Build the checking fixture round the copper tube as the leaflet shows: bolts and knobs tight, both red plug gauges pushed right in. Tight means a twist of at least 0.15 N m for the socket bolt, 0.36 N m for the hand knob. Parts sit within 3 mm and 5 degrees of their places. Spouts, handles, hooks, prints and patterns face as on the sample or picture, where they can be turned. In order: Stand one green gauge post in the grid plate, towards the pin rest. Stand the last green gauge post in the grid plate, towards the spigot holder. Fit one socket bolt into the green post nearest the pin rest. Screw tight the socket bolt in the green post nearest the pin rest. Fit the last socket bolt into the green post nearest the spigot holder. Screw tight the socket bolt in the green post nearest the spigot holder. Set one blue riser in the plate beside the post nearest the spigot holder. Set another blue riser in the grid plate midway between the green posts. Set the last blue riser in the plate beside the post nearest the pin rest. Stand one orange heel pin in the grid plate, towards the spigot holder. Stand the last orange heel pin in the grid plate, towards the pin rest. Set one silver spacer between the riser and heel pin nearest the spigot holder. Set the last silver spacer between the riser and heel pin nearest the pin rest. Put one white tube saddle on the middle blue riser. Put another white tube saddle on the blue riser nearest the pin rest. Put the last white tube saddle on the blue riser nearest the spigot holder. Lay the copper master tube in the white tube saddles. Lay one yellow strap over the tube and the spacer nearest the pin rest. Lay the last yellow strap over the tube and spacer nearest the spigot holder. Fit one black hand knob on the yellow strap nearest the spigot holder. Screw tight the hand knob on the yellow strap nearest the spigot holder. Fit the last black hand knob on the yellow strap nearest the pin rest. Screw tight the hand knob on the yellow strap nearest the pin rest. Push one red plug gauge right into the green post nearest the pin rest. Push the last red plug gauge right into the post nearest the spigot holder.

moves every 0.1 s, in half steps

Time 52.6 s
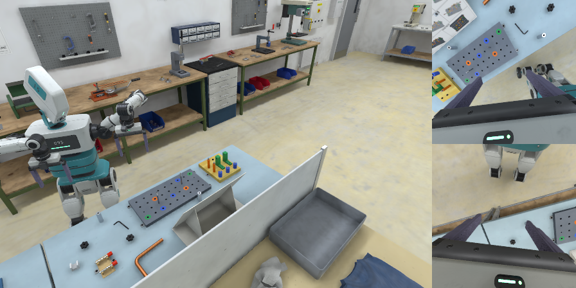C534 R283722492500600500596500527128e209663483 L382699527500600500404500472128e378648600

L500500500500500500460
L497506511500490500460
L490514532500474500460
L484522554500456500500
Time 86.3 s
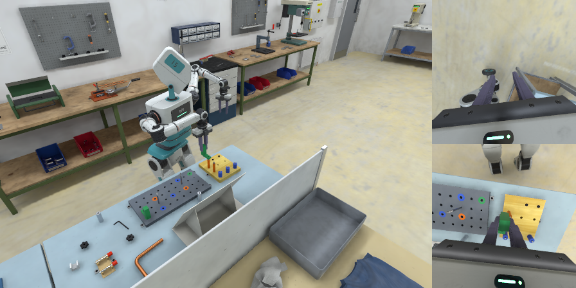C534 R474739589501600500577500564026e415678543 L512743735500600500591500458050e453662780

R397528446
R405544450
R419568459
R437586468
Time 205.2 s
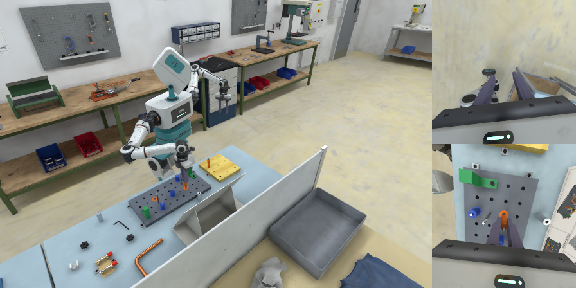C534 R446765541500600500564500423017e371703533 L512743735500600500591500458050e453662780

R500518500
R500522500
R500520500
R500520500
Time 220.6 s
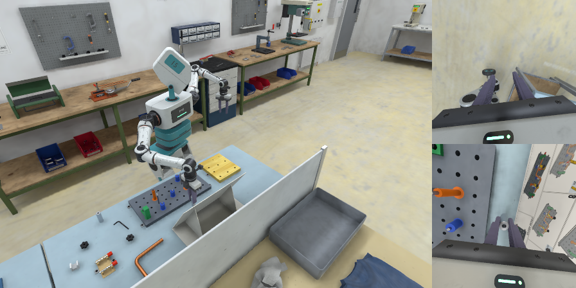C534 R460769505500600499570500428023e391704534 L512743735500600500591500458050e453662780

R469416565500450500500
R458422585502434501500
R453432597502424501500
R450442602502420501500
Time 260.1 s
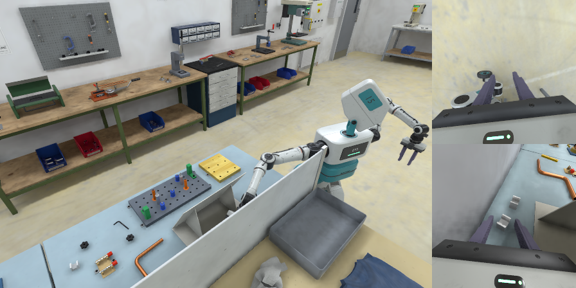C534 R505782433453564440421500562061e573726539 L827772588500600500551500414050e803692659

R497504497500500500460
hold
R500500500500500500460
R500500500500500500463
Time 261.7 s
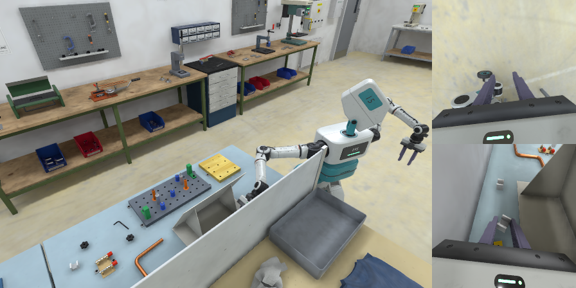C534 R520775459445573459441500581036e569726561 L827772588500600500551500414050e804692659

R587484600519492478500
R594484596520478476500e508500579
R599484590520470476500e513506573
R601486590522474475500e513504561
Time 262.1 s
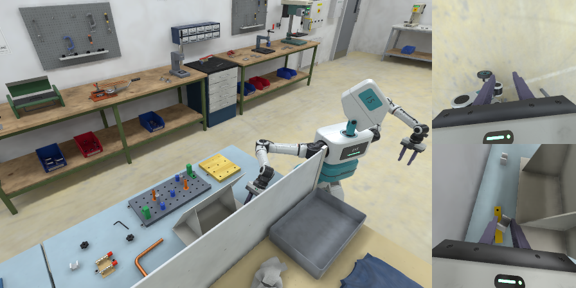C534 R539771480462585464431500573036e571726578 L827772588500600500551500414050e804692659

R597486591522484477500e512496551
R583490580520492482500e511494538
R564492563515496485500e508494527
R537496533510496491500e504496513
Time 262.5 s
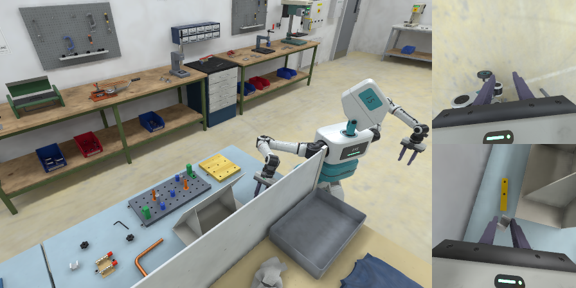C534 R557768497475593473426500567036e574725588 L827772588500600500551500414050e804692659

R513500511
hold
hold
hold
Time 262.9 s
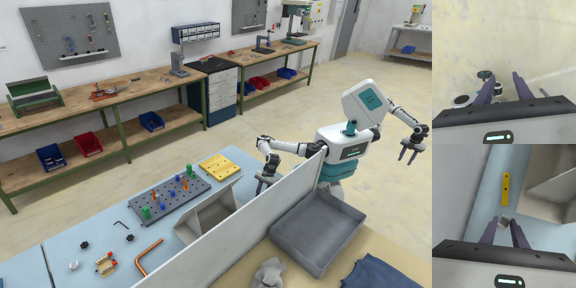C534 R558768498477594475425500566036e574725588 L827772588500600500551500414050e804692659

R500494500e500494500 L500492500e498488499
R500480500e500480500 L500478500e498474499
R500464500e500466500 L500464500e500464500
R500452500e500458500 L500454500e500458500
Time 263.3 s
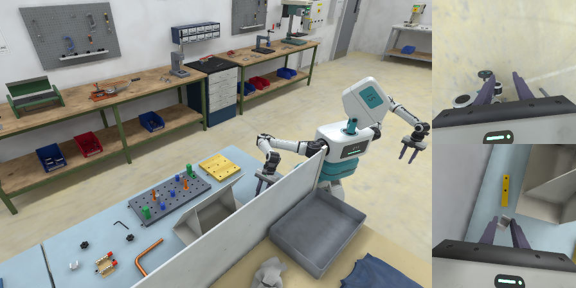C534 R558763498477594474425500566036e574721588 L827767588500600500551500414050e803687659

R500448500e499454498 L500448500e498456501
R500454500e500456500 L500454500e498458501
R500460500e500460500 L500462500e500462500
R500462500e500464500 L500464500e500462500
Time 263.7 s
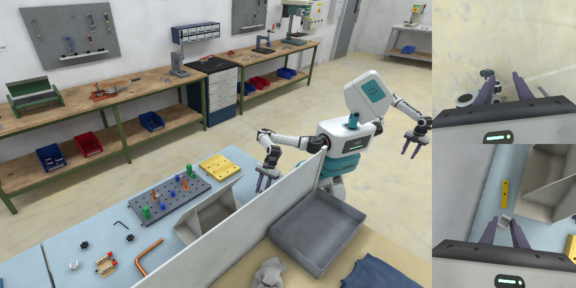C534 R558753498477594475425500566036e574711588 L827757588500600500551500414050e803678659

R500464500e500464500 L501464502e500462500
R500464500e501462502 L501462502e500460500
R500460500e501458502 L500460500e500460500
R500460500e500460500 L500460500e502460499
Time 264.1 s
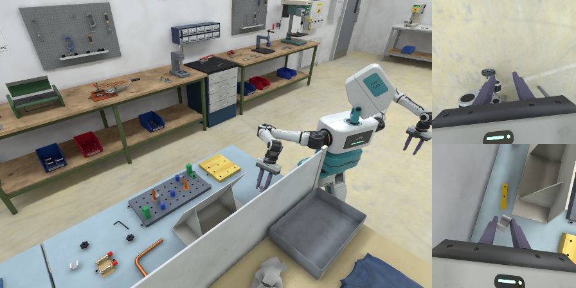C534 R558746498477594474425500566036e574702588 L827749588500600500551500414050e803669659

R500466500e501462502 L500466500e502460499
R500478500e501468504 L500478500e504466499
Le502484499
R500498500
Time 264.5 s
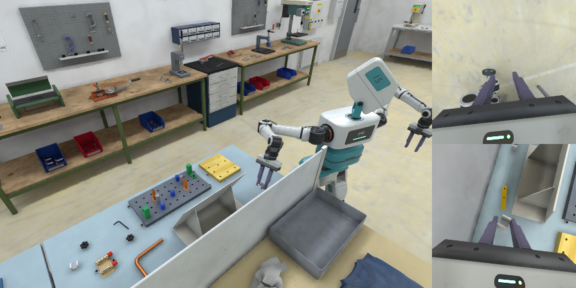C534 R558739498477594475425500566036e574696588 L827743588500600500551500414050e803662659

hold
hold
L500498500
B499500500
B494500502
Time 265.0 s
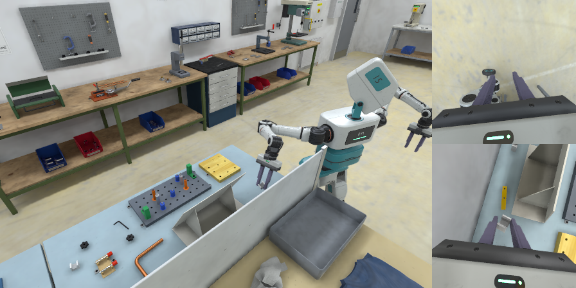C534 R558739498477594474425500566036e574696588 L827743588500600500551500414050e803663659

B487500505
B478500509
B469500512
B461499516
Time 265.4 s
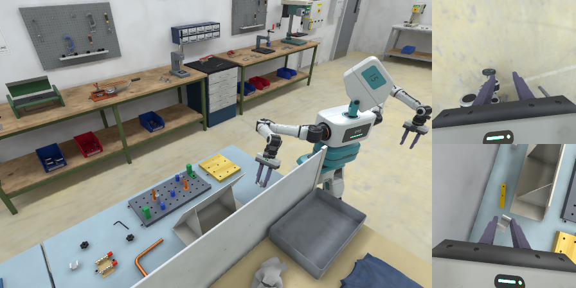C534 R558739503478594474424500564036e571696593 L824743599500600500553500415050e799663670

B455499518
B448499521
R502500499 B443499523
B438499525
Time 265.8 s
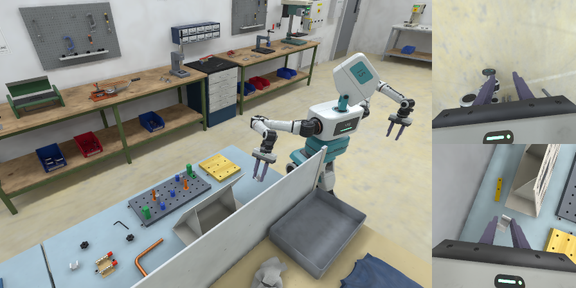C534 R555739515479594473420500560036e563696606 L814743628500600500558500419050e785663696

B435498526
B433498527
B432498527
B431498527
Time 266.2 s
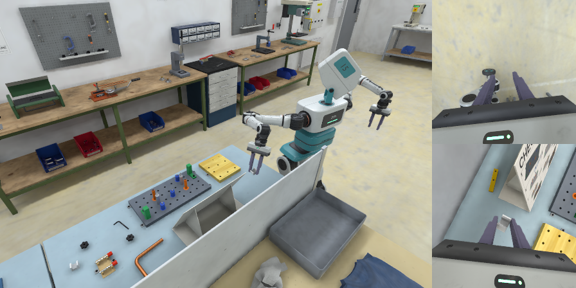C534 R551739529481594471416500554036e551696622 L802743660500600500564500423050e765663730

L501500502 B432498527
B434499527
B438499525
B442499523
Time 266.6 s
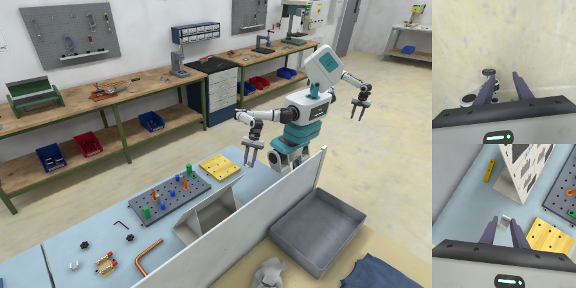C534 R545739546484594470411500546036e538696636 L782743700500600500571500429050e742663762

B447499521
B453499519
B460499516
R500500500 L501500496 B468499513
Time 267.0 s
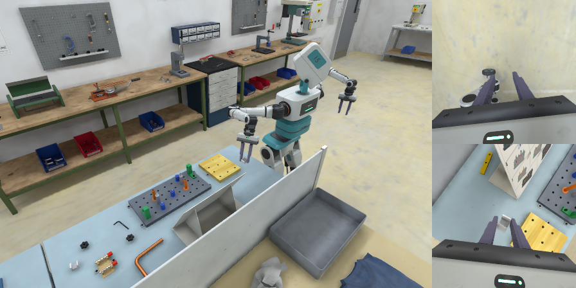C534 R540739557486594469408500540036e527696647 L768743724500600500575500434050e724663784

B476500510
B485500507
B493500503
R501500498 B493500500
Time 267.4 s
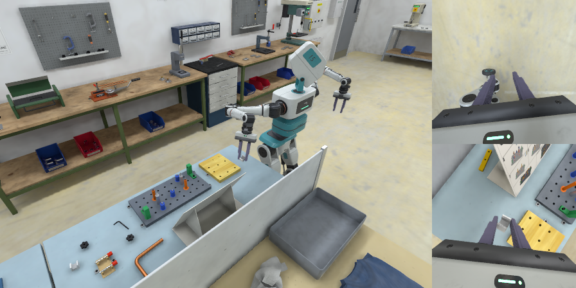C534 R538739560487594468408500538036e524696650 L762743733500600500576500435050e717663792

B483500499
B468500500
B455500500
B446500500
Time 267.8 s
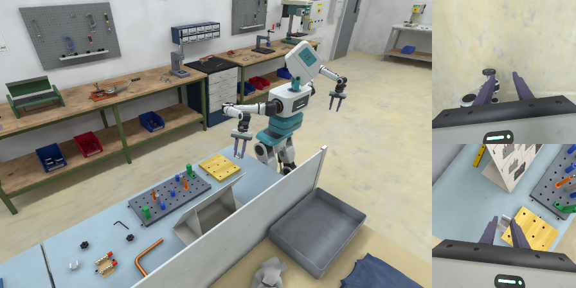C534 R532739567486594469408499538036e516696659 L756743739500600500576500435050e710663801

B441500499
B440500499
B444500500
B451500500
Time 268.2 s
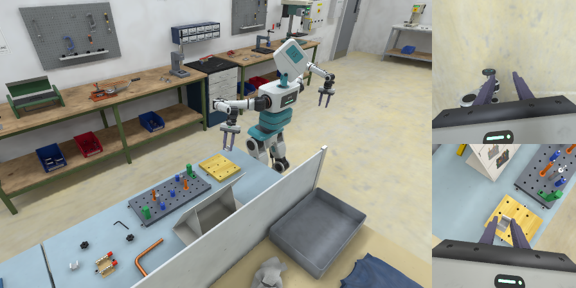C534 R513739590487594468408500539036e499696680 L738743762500600500576500435050e693663821

B461500500
B474500500
B489500500
B497500502
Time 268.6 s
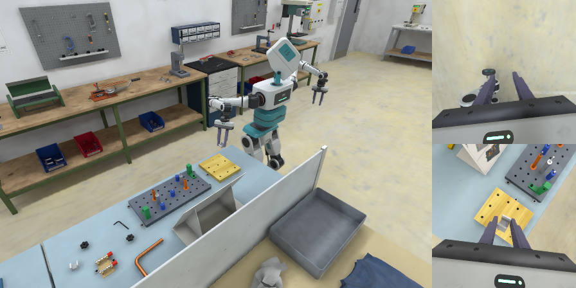C534 R505739600487594468408500539036e491696690 L730743771500600499576499435050e685663830

B497500508
B492500515
B487500522
L499500502 B483500528
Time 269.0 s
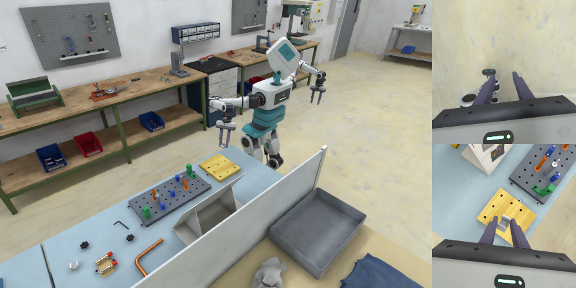C534 R508739598488594468407500536036e491696687 L727743776500600500578500437050e679663836

R502500499 L501500502 B479499535
B475499541
B472499547
L499500502 B470499552
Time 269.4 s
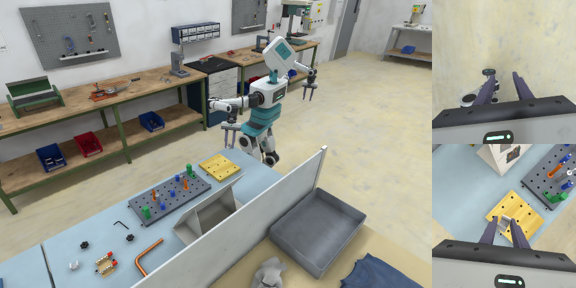C534 R520739594492594467403500523036e491696680 L713743801500600500586500448050e659663851

B467498558
R499500498 B464498562
R499500498 B461498566
B459497570
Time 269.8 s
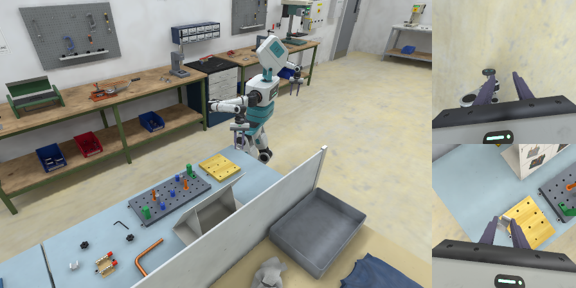C534 R537739591498594466400500504036e492696670 L688743831500600500594500465050e625663870

L498500501 B457497574
R500500500 B455497577
B454497580
B453496581
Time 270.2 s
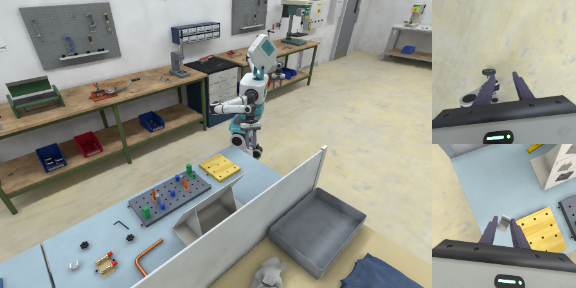C534 R559739592506594466402500481036e497696659 L649743861500600500599500488050e578663884

B452496582
B452496583
B452496584
B452496583
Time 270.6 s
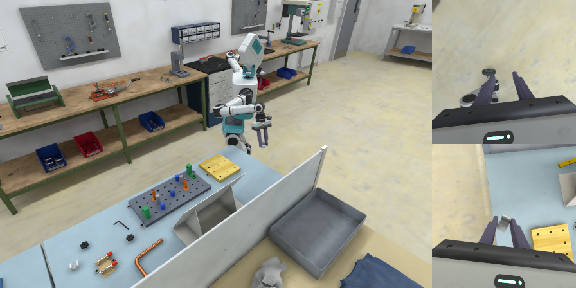C534 R578739598514594469409500459036e504696647 L607743879500600500599500511050e526663886

B453496582
B454497580
B454497579
B456497576
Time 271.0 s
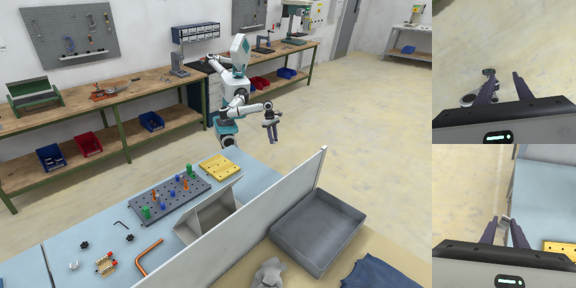C534 R598739609521594473422500438036e514696639 L556743889500600500594500535050e476663876

B458497573
B460497569
B462498565
B465498560
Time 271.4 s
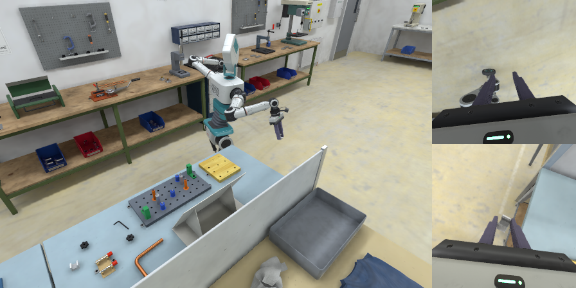C534 R613739623526594478437500422036e524696634 L510743886501600500584500555050e436663857

B468498556
B471499551
R499502498 B474499545
L502500501 B477499538
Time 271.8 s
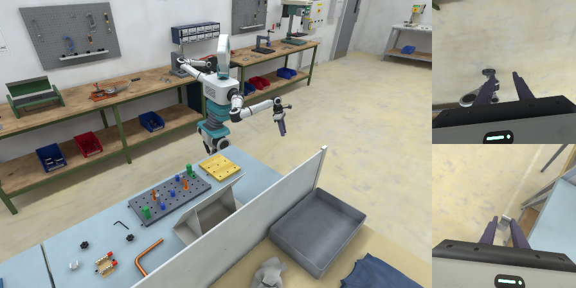C534 R622739637530594483452500412036e532696631 L473743877501600500572500569050e410663838

B481500532
B485500526
B489500520
R500500500 B493500513
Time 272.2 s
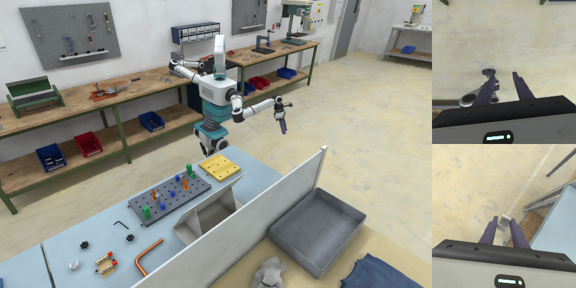C534 R626739643531594486460500408036e536696630 L457743870500600500566500575050e398663826

R499500498 L502500499 B496500506
B495500501
B487500500
B476500500
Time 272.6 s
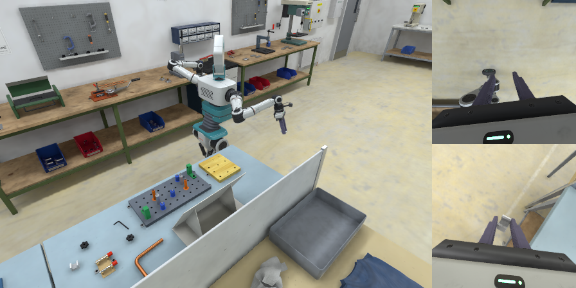C534 R625739643531594486461499408036e534696629 L454743868500600500565500576050e394663824

B464500500
B454500500
B446500500
B440500500
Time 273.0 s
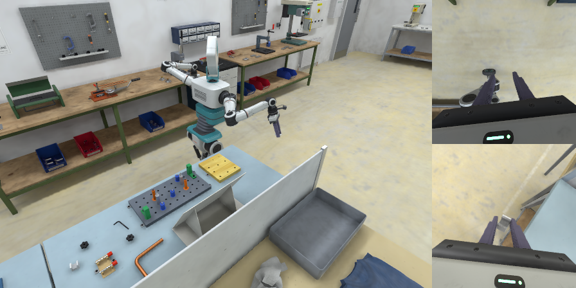C534 R610739630531594486461500408036e520696617 L439743856500600500565500576050e380663812

B436500500
B435500500
B437500500
B440500500
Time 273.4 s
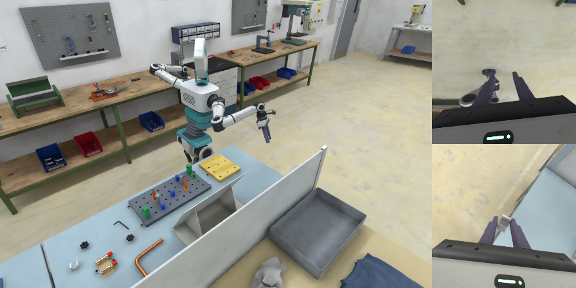C534 R587739612532594487461500408036e498696599 L417743838500600500565500576050e358663794

B445500499
B452500499
B461500500
B472500500
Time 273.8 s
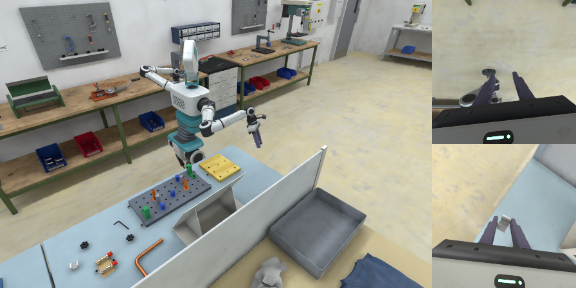C534 R570739598532594487461500408036e480696585 L400743824500600500566500576050e341663780

B483500500
hold
hold
B500500500
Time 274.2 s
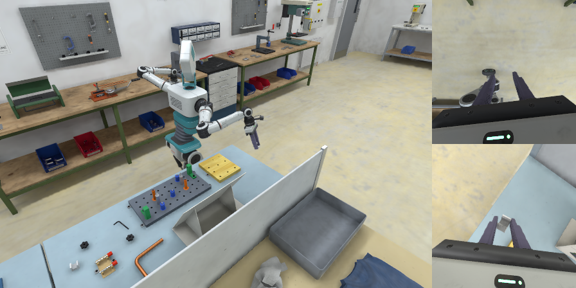C534 R567739596532594487461500408036e477696582 L397743822500600500566500576050e337663777

B497500500
B493500501
B487500502
B480500502
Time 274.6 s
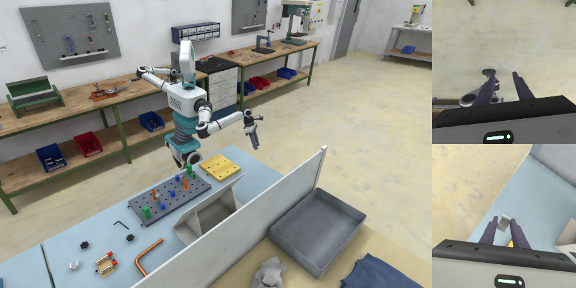C534 R566739595531594486461500408036e475696581 L395743820500600500565500576050e335663775

B474500503
B468500504
B462500505
B457500505
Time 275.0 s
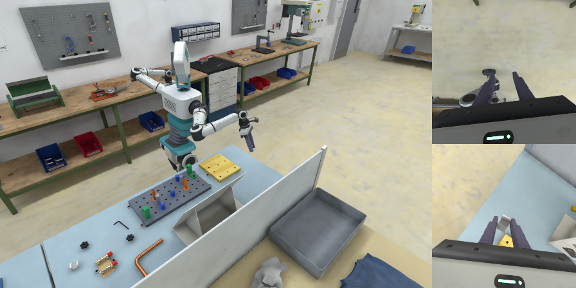C534 R556739587531594487462500407036e466696573 L383743811500600500564500576050e324663766

B453500506
B448499506
B444499507
B440500508
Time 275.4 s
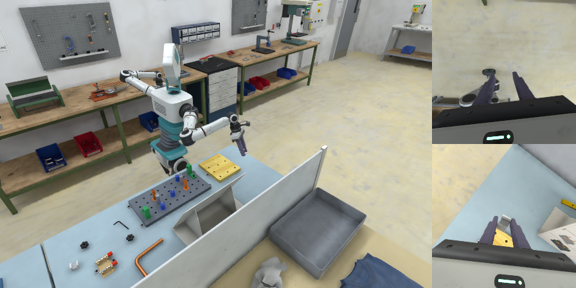C534 R541739575532594487464500407036e451696559 L363743795500600500563500578050e305663749

B437500508
B434499508
B432499508
B430500509
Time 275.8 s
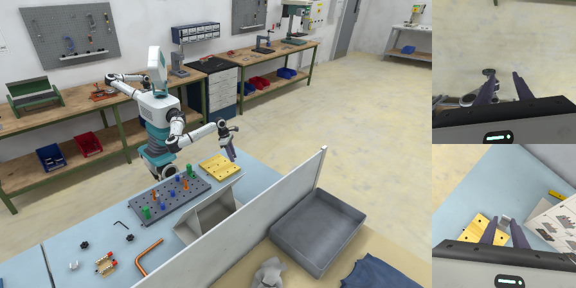C534 R522739559532594488466500406036e432696541 L338743775500600500561500579050e282663727

B428500509
B428499509
B428499509
B429499509
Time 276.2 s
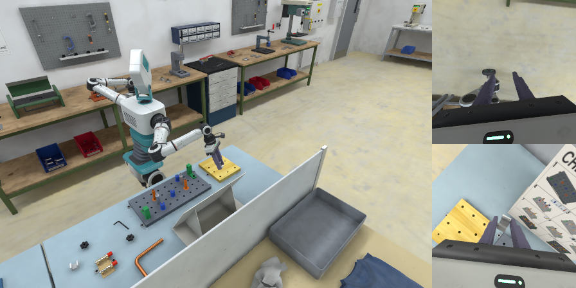C534 R503739544533594489469500405036e412696520 L315743755500600500559500581050e256663703

B430500509
B431500509
B433499508
B436499508
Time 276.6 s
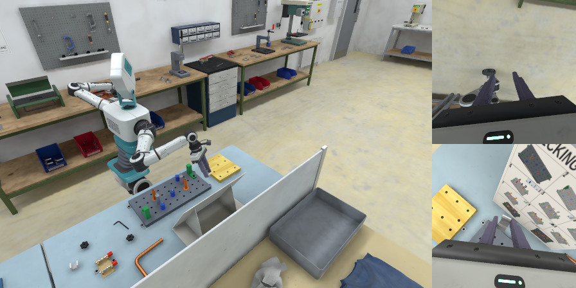C534 R481739524533594490471500404036e394696500 L287743729500600500557500582050e233663678

B440500507
B443500507
B447500507
B452500506
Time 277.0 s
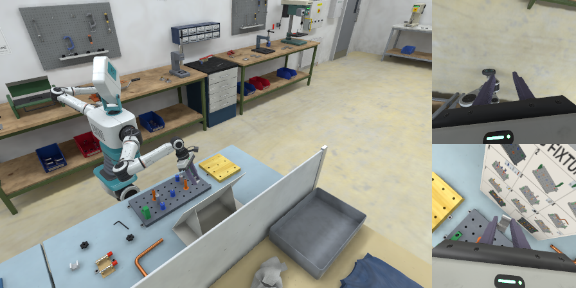C534 R466739509533594491474500404036e378696483 L266743710500600500555500584050e214663657

B457500505
B463499505
B468499504
B474500503
